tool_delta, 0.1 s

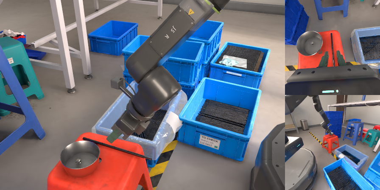R -80 488 554, -54 81 23, 39 0 92, 27. Camera 815, 0 54 84, 100 0 0

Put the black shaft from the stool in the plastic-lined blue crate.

R485501522500500500497
